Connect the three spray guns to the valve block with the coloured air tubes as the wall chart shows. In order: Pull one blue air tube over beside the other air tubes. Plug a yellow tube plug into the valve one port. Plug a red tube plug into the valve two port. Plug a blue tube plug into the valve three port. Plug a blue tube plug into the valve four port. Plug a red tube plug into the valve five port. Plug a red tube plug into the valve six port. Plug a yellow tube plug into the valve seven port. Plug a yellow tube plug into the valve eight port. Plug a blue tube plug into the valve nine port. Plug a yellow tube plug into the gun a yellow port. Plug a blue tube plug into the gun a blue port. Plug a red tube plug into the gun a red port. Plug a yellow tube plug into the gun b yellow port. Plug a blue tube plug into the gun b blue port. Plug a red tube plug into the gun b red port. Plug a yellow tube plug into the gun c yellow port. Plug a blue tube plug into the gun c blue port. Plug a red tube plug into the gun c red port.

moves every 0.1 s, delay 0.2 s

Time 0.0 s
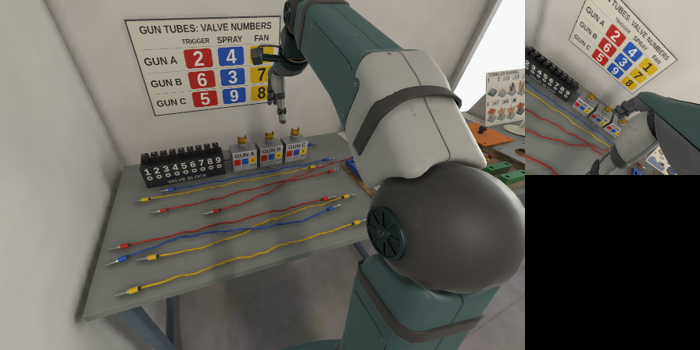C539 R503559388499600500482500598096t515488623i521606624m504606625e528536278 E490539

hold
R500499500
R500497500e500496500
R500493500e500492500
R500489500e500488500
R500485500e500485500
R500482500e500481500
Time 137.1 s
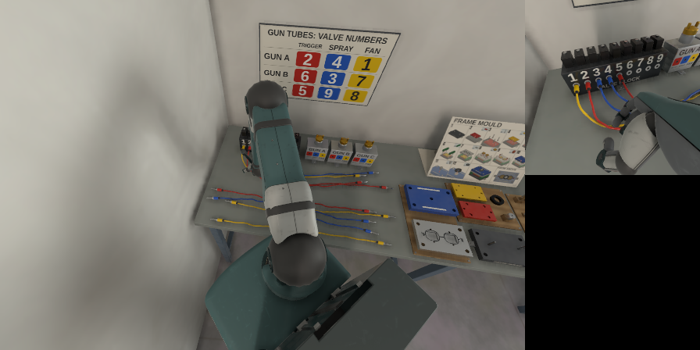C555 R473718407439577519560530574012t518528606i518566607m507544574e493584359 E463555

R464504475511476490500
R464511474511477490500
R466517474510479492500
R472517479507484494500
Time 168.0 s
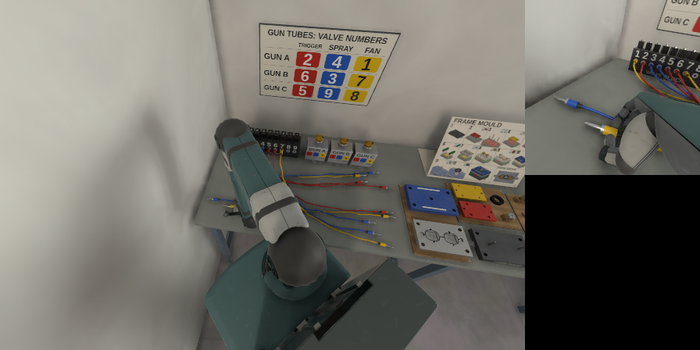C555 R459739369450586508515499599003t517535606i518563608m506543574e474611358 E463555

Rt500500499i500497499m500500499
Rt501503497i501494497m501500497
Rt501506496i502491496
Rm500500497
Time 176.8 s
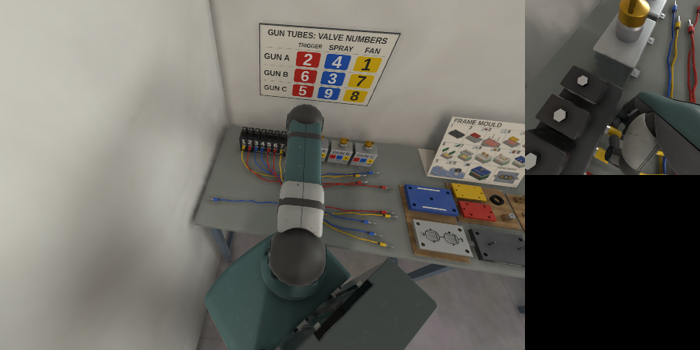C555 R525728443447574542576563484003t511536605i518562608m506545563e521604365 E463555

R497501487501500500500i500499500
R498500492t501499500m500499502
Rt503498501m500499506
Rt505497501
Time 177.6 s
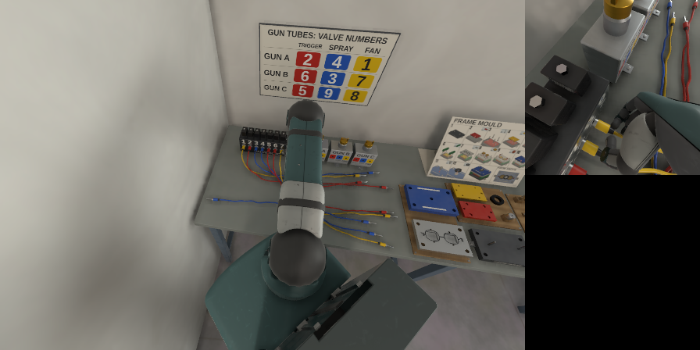C555 R524728438447573543576564485001t517535606i518559608m506543572e521601364 E463555

Rt500496500i500499500
Rt501503497i501493496m500501499
Rt502510494i503487493m500500497
Rt502515491i503484490m500500497
Rt502515492m500500497
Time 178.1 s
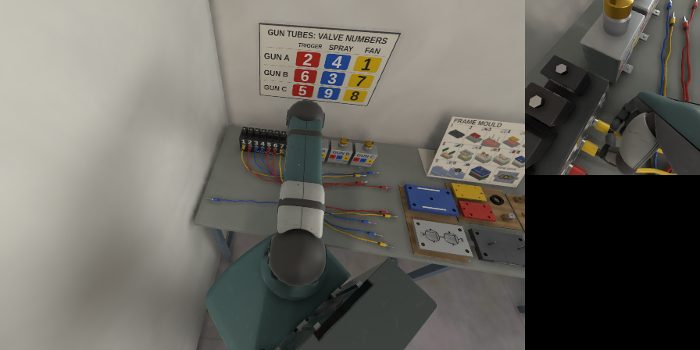C555 R524728437447573543576564484000t518537605i519556607m506544573e521601364 E463555

Rm500500497
Ri501485490m500500497
R500498504t502515492i502484490m500500497
R499498507m500500497
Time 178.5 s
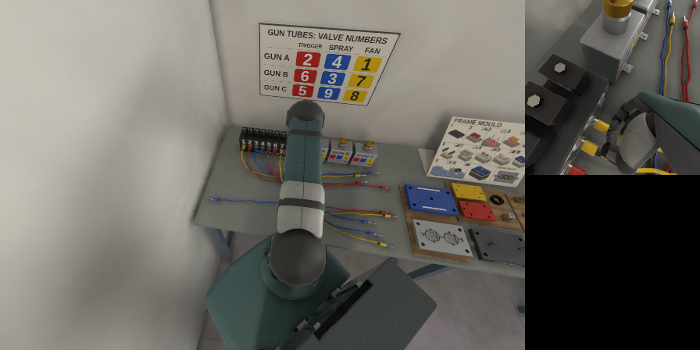C555 R524728437447573543576564484000t517538605i520555607m506543569e521601364 E463555

R499497509
R499496511m500500497
R500496513
R500496515
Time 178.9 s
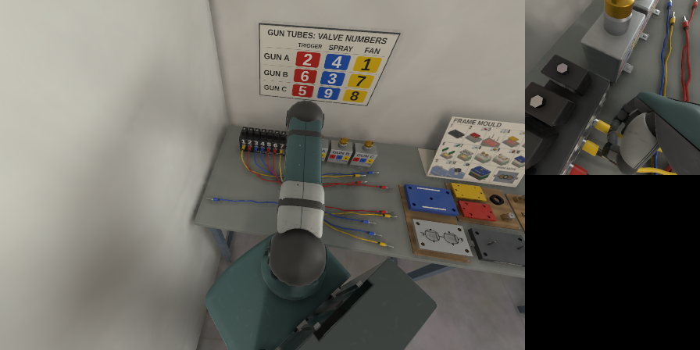C555 R523728438447573543575564484000t516539605i519555607m507543566e521602365 E463555

Rm500501498
R499496513
hold
hold
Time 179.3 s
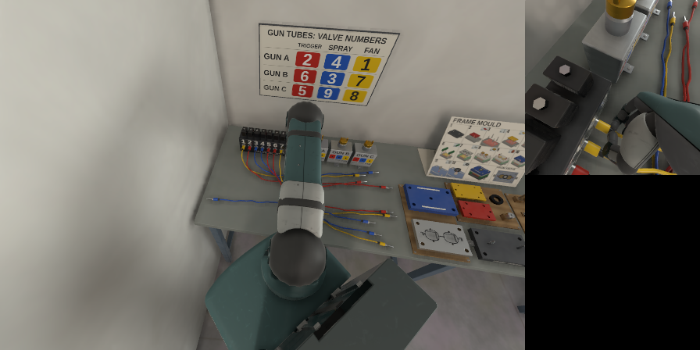C555 R523728439447573543575564483000t516539605i519556607m507544563e521602366 E463555

R499496515
hold
R500497511
R500498506
R500499501
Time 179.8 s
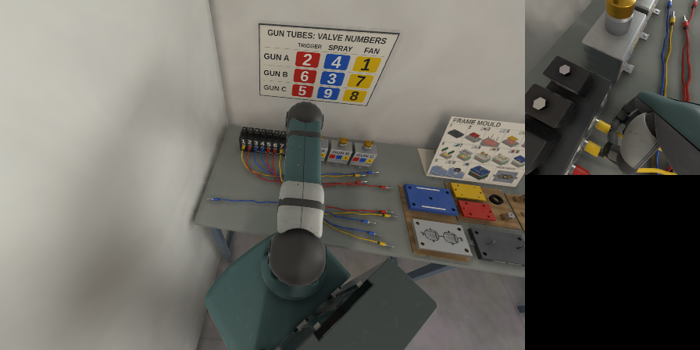C555 R523728439447573543575564483000t516539605i519556607m507545563e521602366 E463555

R500500497
R501500497
hold
R500500498
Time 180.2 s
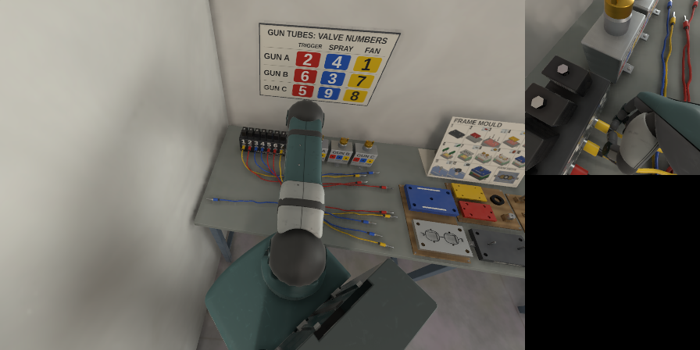C555 R524728438447573544575564484000t517539605i519556608m507545563e521601364 E463555

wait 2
R500500499t503509494i502489493m500500502
R500500500t502498499i500501498m500499507
Rt501490501i499510500m500499507
R501499499t500489502i498511500
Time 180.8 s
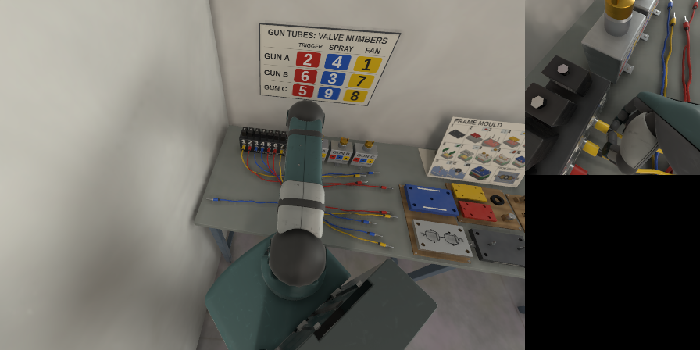C555 R524728438447573543576564484000t517538605i519556607m507544565e521601364 E463555

R505492494501500500500t500490503i499510501m500500502
R508484487501500499500t500496501i500503501m500500505
R505475477504494497500
R497472469506488495500t500501499i500499500
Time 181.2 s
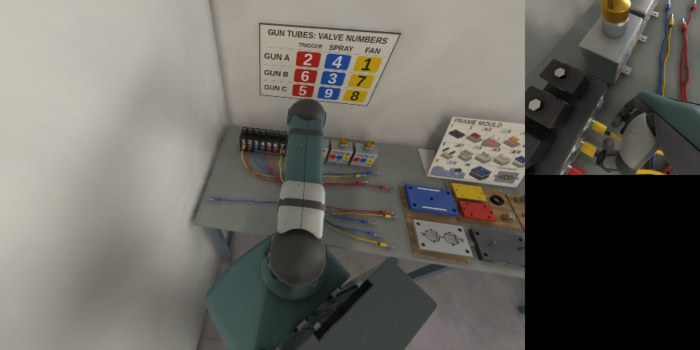C555 R526725435448573544576563485013t518527607i518567608m507543571e522597363 E463555

R481480467507482494500
R466491468507478493500
R456499471507477493500
R453501473507477493500
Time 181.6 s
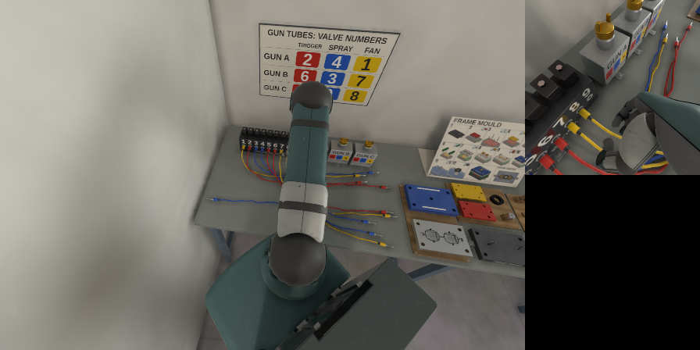C555 R519717422444574538582557510012t518528606i518566608m507543574e520583360 E463555

R453501473508476493500
R453502472508476493500
R452502473508476493500
R451502473508475493500
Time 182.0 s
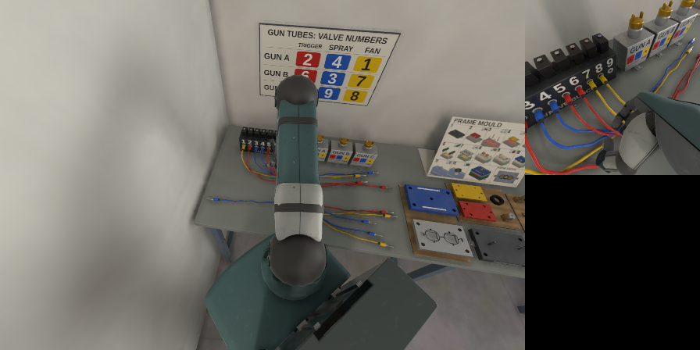C555 R500717410441576527578545543012t518528606i518566608m507543574e510581359 E463555

R451502473509475492500
R451502472509475493500
R451502472509475493500
R451502472510475493500
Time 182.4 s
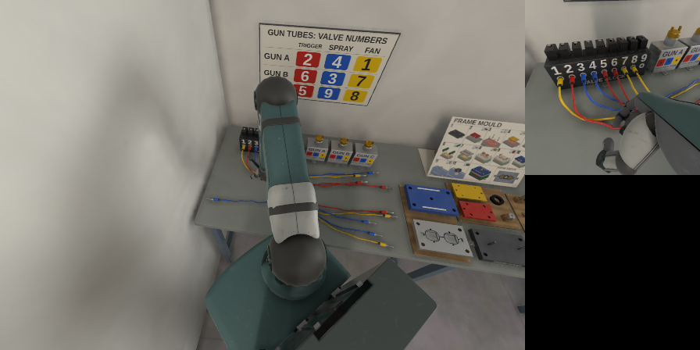C555 R481718399442580515561530573012t518528606i518566608m507543574e497582359 E463555

R451502473510475493500
R451505473511475493500
R455511474510477494500
R460517476509480495500
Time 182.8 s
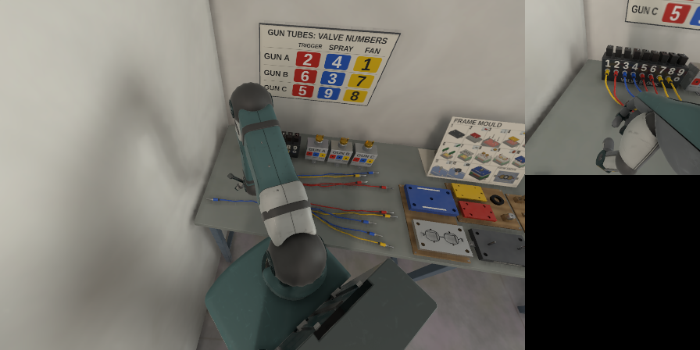C555 R462720387448585507532512594012t518528606i518566608m507543574e483585356 E463555

R468517482507484496500
R478513488505489498500
R489507494
R496503497
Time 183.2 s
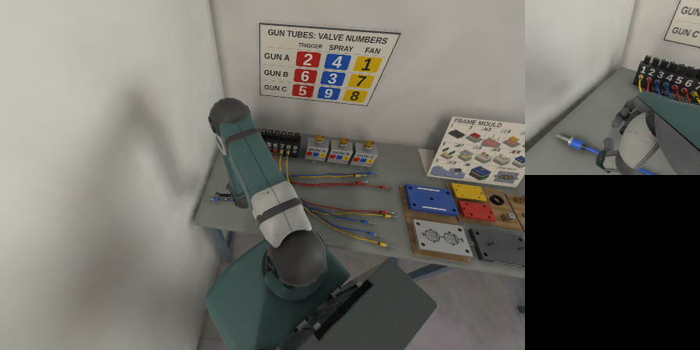C555 R450726380452587505510500600012t518528606i518566608m507543574e472594354 E463555

hold
R499499500500500500500
R499500500
R494504500500498500500
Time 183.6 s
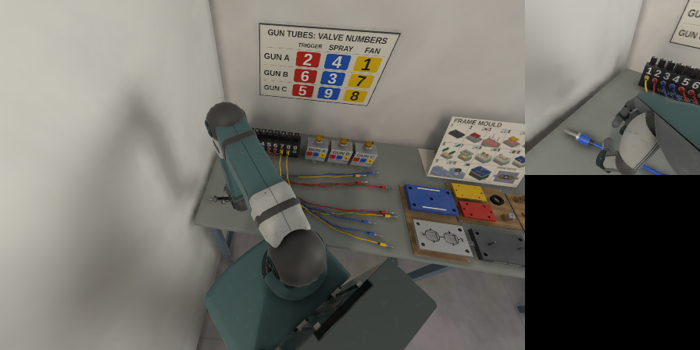C555 R448727379451587504508500600012t518528606i518566608m507543574e471595354 E463555

R487508500500497500500
R482511500500496500500
R480514499499496499500
R482517500499496499500
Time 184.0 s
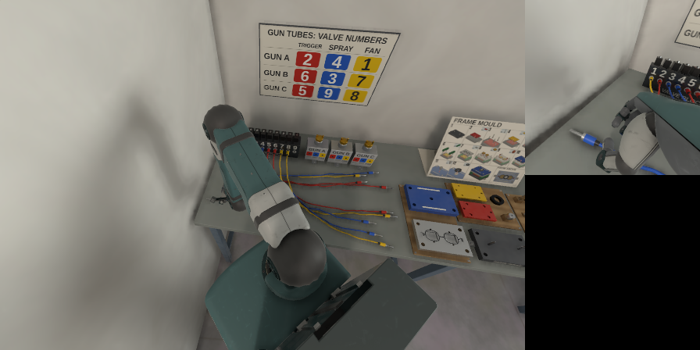C555 R444730379452587503505499600012t518528606i518566608m507543574e468598353 E463555

R485519500500497500500
R491517500501498500500
R497514499
R500508499500500500500
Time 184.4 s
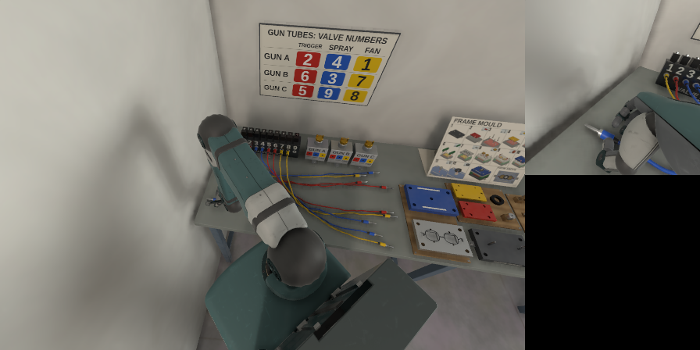C555 R438737379452588500500500600012t518528606i518566608m507543574e465605352 E463555

R500503500
hold
hold
Rt500504500i500495500
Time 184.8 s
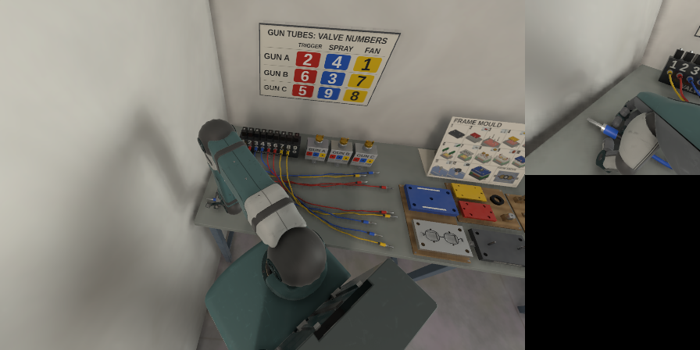C555 R437739379452588500500500600012t518528606i518566608m507543574e464607353 E463555

hold
Rt500504500i501495500
Ri501495500
Rt500502500i501495500
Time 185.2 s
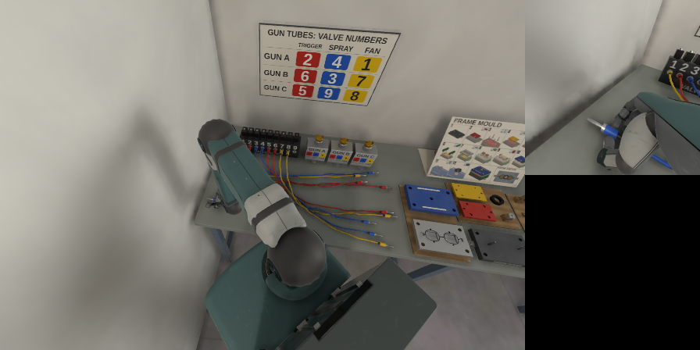C555 R437739379452588500500500600006t518531606i518562608m507543574e464607353 E463555

Rt500502500i500495500
Rt500499499i500499499
Rt501503497i501496497m500500498
Rt501507496i501494495m500500497
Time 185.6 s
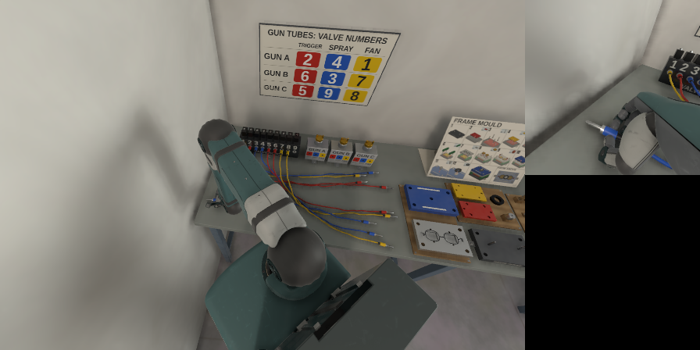C555 R437739379452588500500500600003t517532607i518558608m507543574e464607353 E463555

Ri501493496m500500497
Rt500507497i501492497m500500497
Rm500500497
Rm500500497
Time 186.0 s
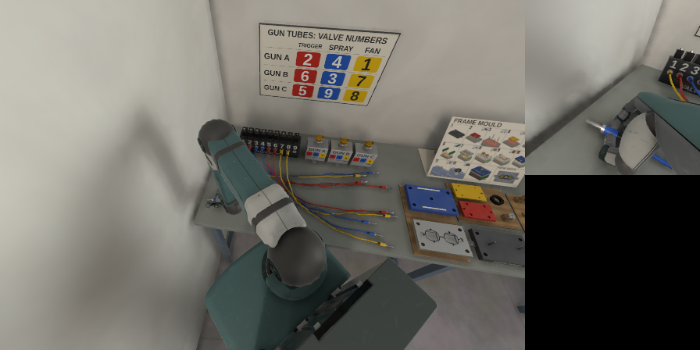C555 R437739379452588500500500600001t518534605i519557607m507544571e464607353 E463555

Rm500500497
hold
Rt501507497m500500497
hold
Rm500500497
hold
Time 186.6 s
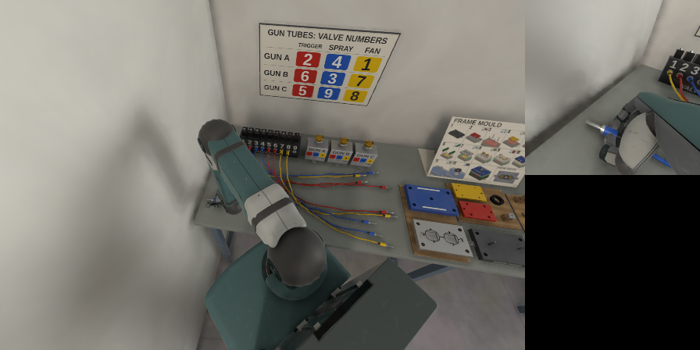C555 R437739379452588500500500600001t518534606i518557608m507544565e464607353 E463555

R500498500t501509496i502490495m500501498
R500490500t501512494i503487492
R500479500499501501500
R501465501496504502500t501514493i503486492
R505457502493508503500
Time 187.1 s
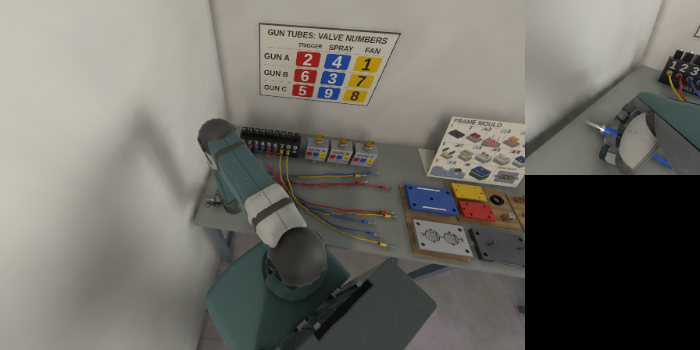C555 R438737379452588500500500600001t518534606i518557608m507545563e465603352 E463555

R519463508491514504500
R534476514490519505500
R545489519490523506500
R549496522491524506500
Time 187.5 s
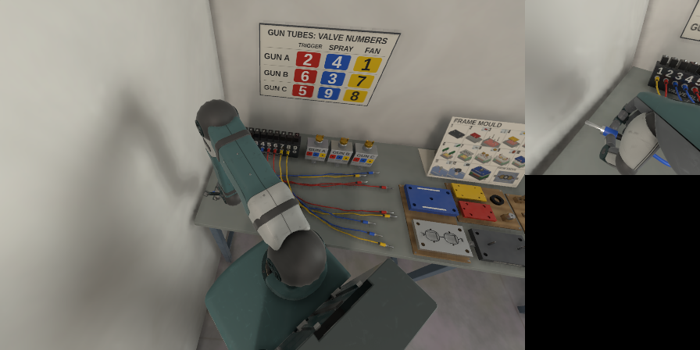C555 R443721381447585499515510598001t517534606i518557608m507545563e472586352 E463555

R551500522491524505500
R552500522492523505500
R552500522492524505500
R553500522493524506500
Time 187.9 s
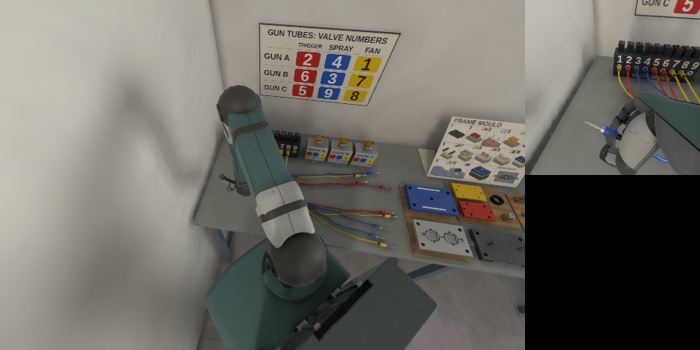C555 R462720390441580507545526586001t517534606i518557608m507545563e485583356 E463555

R553500522493524506500
R553499522493524506500
R553499522493524506500
R554499523494524506500
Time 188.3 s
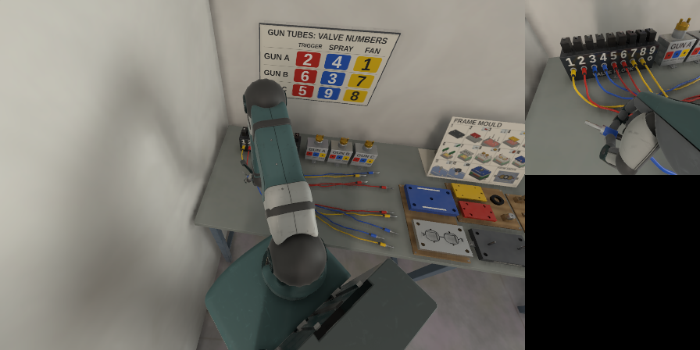C555 R482719399438576520568539562001t517534606i518557608m507545563e500582359 E463555

R554500523494524506500
R555500523494524506500
R555499522495523506500
R554499522495523506500
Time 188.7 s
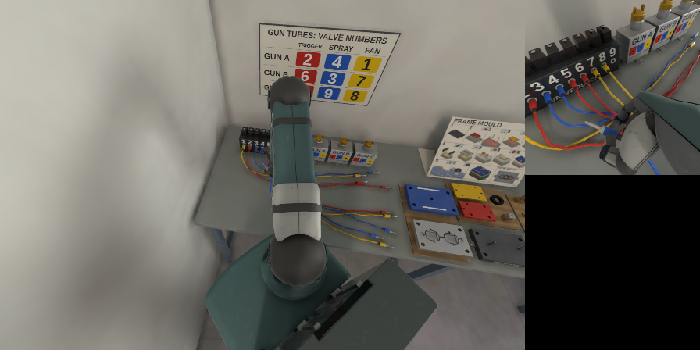C555 R504719409441573534580551532001t517534606i518557608m507545563e513582360 E463555

R554500523495523506500
R550503524495521506500
R535513526496516505500
R518523527497511504500
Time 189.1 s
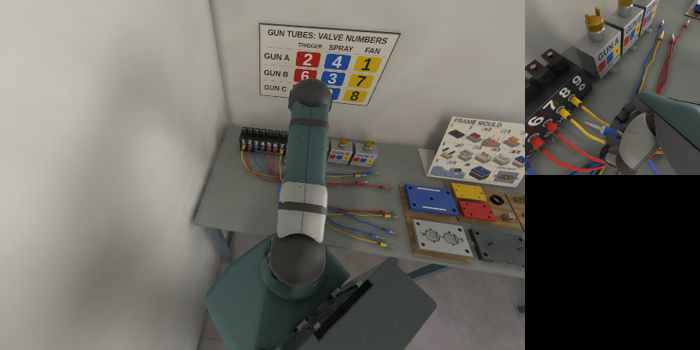C555 R526719419448571547580559500001t517534606i518557608m507545563e525585359 E463555

R505524522498506503500
R499518515
R498509506
R499502501500500500500
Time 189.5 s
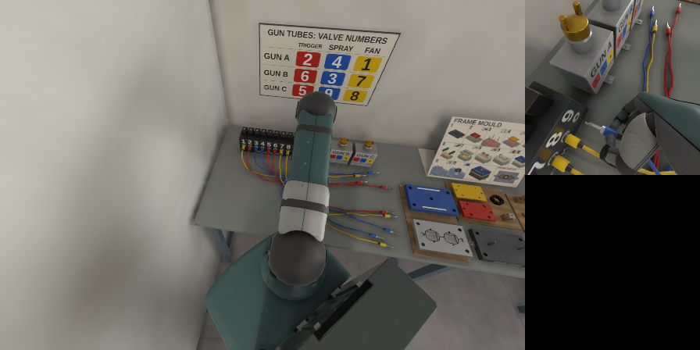C555 R532727429451570551576563486001t517534606i518557608m507545563e526596362 E463555

hold
hold
R501499504501501500500
R502498508501503501500
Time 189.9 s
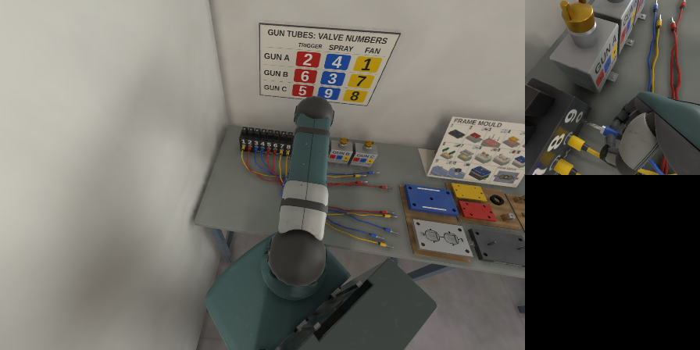C555 R532728431451570551576563486001t517534606i518557608m507545563e526597363 E463555

R502498511
R501499510
R501500507
hold
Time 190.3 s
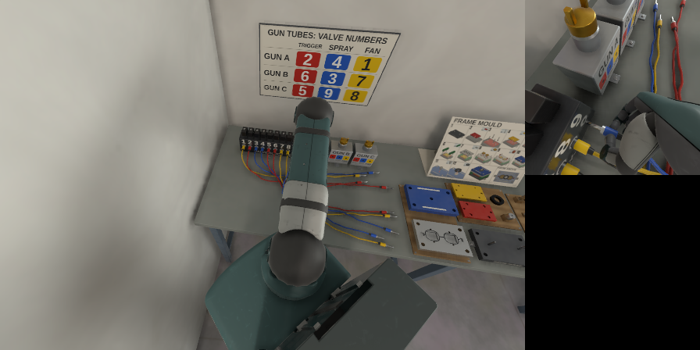C555 R532728434451569553575564485001t517534606i518557608m507545563e526599363 E463555

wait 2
Rt504521487i505480485
Rt504527481i506475479
R500499502t505527481
R500499504t505528480i507474478
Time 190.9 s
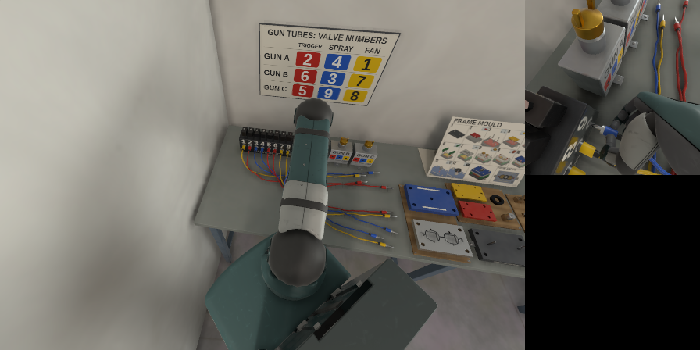C555 R533728435451569553575564485001t517534606i518557608m507545563e526599363 E463555

R500499506
R501499507
R501498510
R500497514
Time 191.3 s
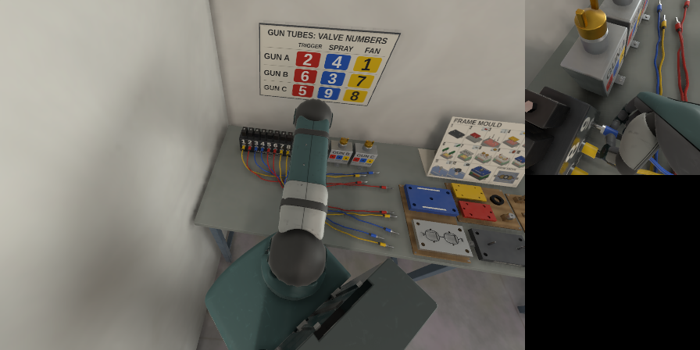C555 R533728437451570553575564485001t517535606i518557608m507545563e526600364 E463555

R500497514
R500495514
R501495516
R501496518
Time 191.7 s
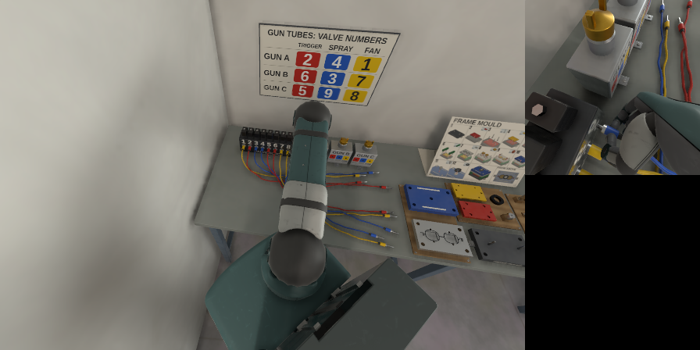C555 R533728439451570552575564484000t516536605i518558608m507545563e526602365 E463555

hold
hold
hold
R499496508
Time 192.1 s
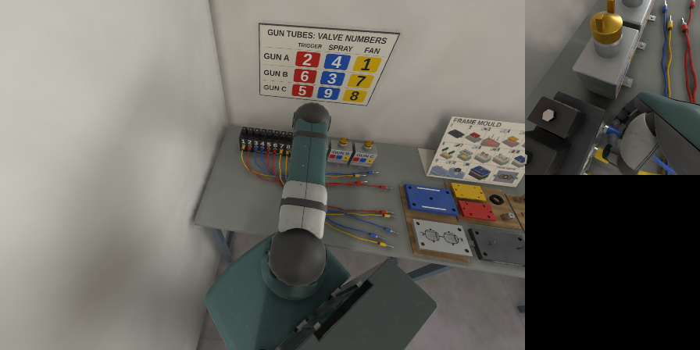C555 R533728442451570553575565484000t515537605i518558608m507545563e525603364 E463555

hold
R500496510
R500496511
R500496511
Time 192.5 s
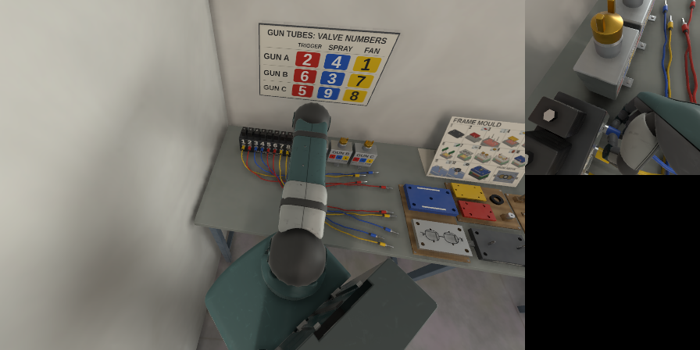C555 R533728442451570553575565484000t515537605i518558608m507545563e525603364 E463555

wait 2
R500496510
hold
R500496511
R501496512
R501497508
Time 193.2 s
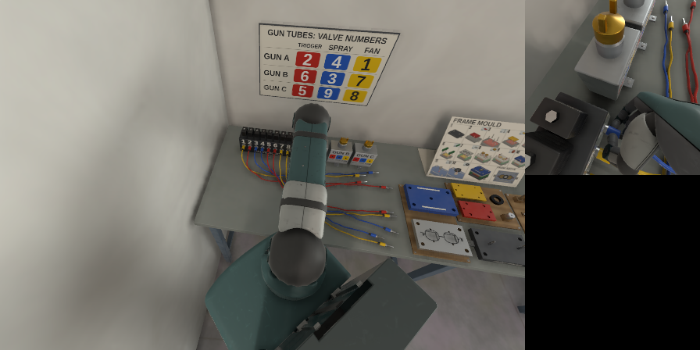C555 R533728443451570553575565484000t515537605i518558608m507545563e525604365 E463555

R501498504
R501499500
R501500497
R501500497
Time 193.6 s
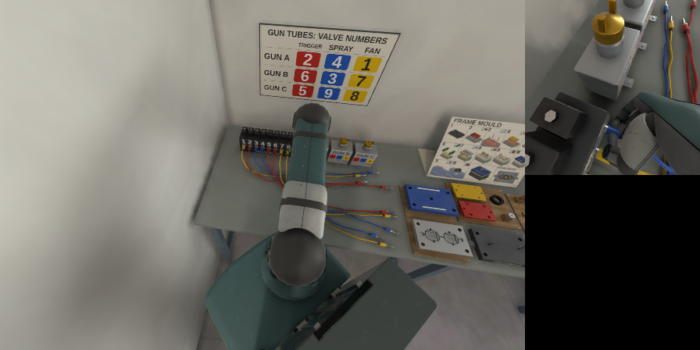C555 R533728442451569553575564485000t516536605i518558608m507545563e526603364 E463555

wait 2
Rt502515492i503484491
R501500499t499500500i500499500
Rt500498500i500502500
R501499499t500496500i499504499
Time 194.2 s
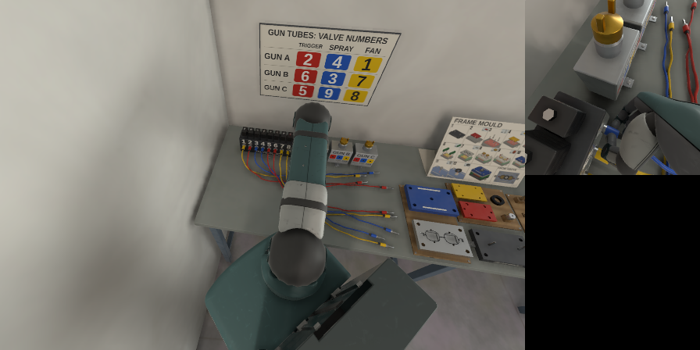C555 R533728441451569553575564485000t517536606i519558609m507545563e526603364 E463555

R504492494t501492500i499508499m500499503
R508484487500500499500t501492501i499508499m500500506
R507475476500494497500t501496500i500504499m500498507
R501470468499487494500m500500506
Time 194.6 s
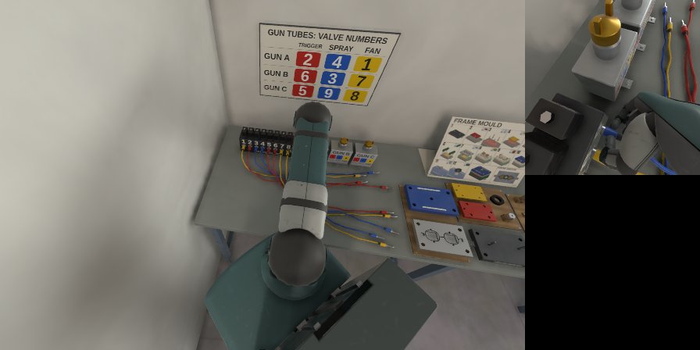C555 R535726439452570553575564485010t517529606i518564608m507544565e527598363 E463555

R490473462499479492500t500501500i500499500m499500505
R481479459498475491500t500501500
R475484459498473491500m500500502
R473486460498472491500
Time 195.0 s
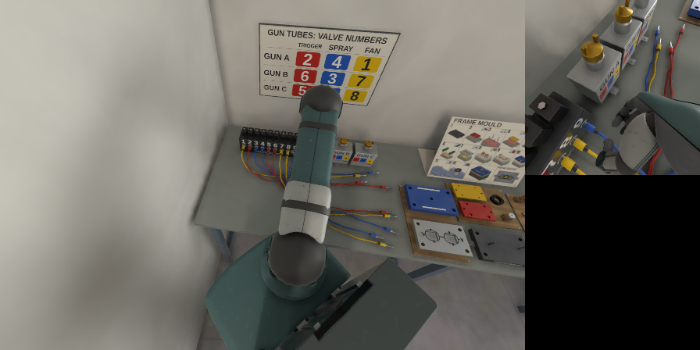C555 R533715425448574542582557502013t517527606i518566608m506543572e527582358 E463555

R473487461499472491500m500500501
R473487461499472491500
R473487462499472491500
R473487463499472491500
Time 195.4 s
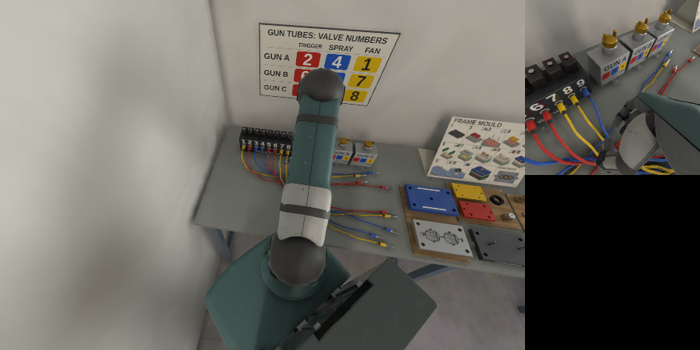C555 R523709407446582519582546534012t517528606i517566608m506543574e522571353 E463555

R473487463499473491500
R474488464499473492500
R475489466499473492500
R477489469499475492500
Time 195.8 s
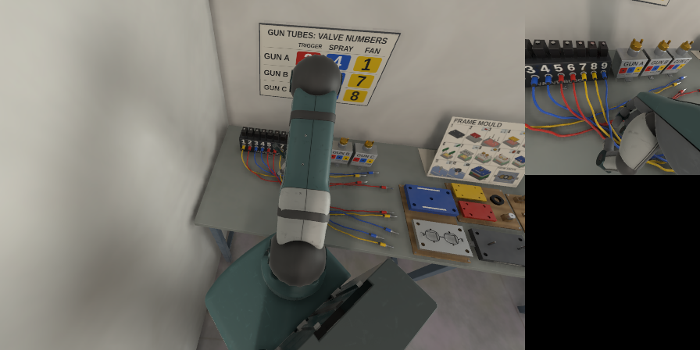C555 R513704391454589498568536564012t517528606i517566608m506543574e517562347 E463555

R481492476500480494500
R486494483500486496500
R492497492
hold
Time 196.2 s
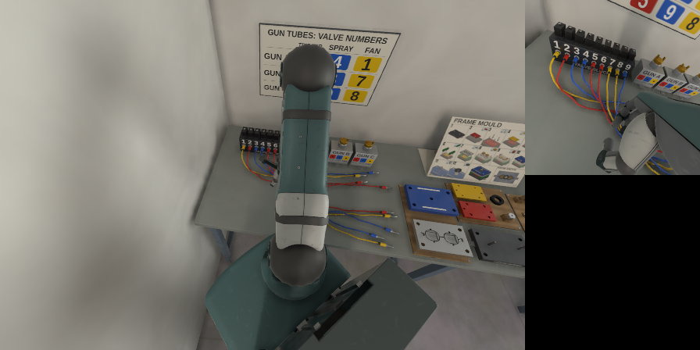C555 R506701379467593485547530583012t517528606i517566608m506543574e512557343 E463555

hold
R499500500500500500500
B500500501
B500500508
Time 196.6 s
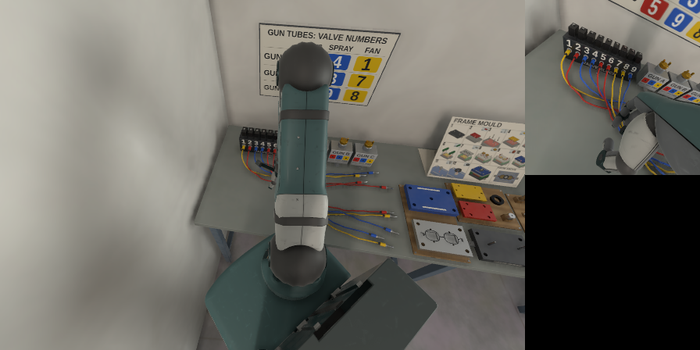C555 R504700377468593484544530584012t517528606i517566608m506543574e511556343 E463555

B500500521
B500500538
R499500500 B500500552
B501500562
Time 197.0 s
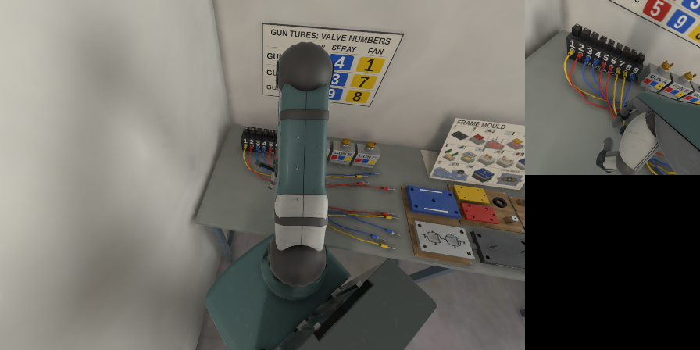C555 R504700377468593484544530585012t517528606i517566608m506543574e510556343 E463555

R500500499500499500500 B501500569
R500500500 B501500575
B500500576
B501500571
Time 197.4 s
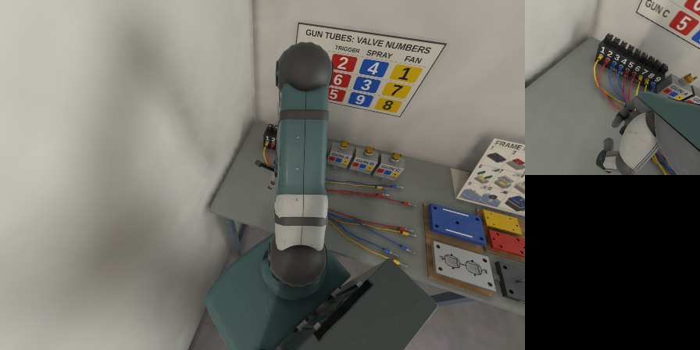C555 R504700377468593483544530585012t517528606i517566608m506543574e509556342 E463555

B501500564
B501500555
B501500543
B501500528
